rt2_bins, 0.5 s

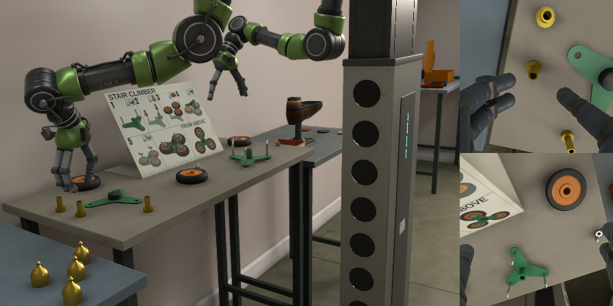R 503 -199 205, 0 0 -100, -32 -95 0, 126, tips 0 -75 146, 12 74 147, -12 74 147. L 428 513 85, 0 0 -100, 19 -98 0, 42, tips 0 30 146, 12 -29 147, -12 -29 147. Base. Camera -470 1143 398, 57 -79 -24, -81 -58 -4

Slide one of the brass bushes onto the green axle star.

0 128 128 128 128 128 128 0 128 128 128 128 128 128 128 128 128 132 129 101 128 128 126 205 128 120 128 128 135 128 128 135 128 128 128 128
